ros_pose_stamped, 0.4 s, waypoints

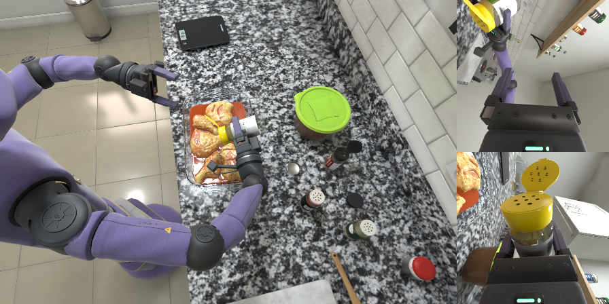R 450 -262 209, 68 73 0, -24 22 95, 53. L 379 -112 328, 21 -98 0, 33 7 94, 68. Camera 141 -431 828, 34 22 -92, 57 -82 1
right_pose: {position: {x: 0.4504, y: -0.2622, z: 0.2091}, orientation: {x: 0.147, y: 0.691, z: 0.606, w: 0.364}}
right_gripper: {position: 0.0533}
left_pose: {position: {x: 0.3794, y: -0.1115, z: 0.3276}, orientation: {x: 0.679, y: 0.194, z: -0.049, w: 0.706}}
left_gripper: {position: 0.0680}

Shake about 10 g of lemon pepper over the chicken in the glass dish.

right_pose: {position: {x: 0.4397, y: -0.2769, z: 0.1844}, orientation: {x: 0.420, y: 0.559, z: 0.707, w: 0.104}}
right_gripper: {position: 0.0437}
left_pose: {position: {x: 0.3780, y: -0.1110, z: 0.3280}, orientation: {x: 0.679, y: 0.194, z: -0.049, w: 0.706}}
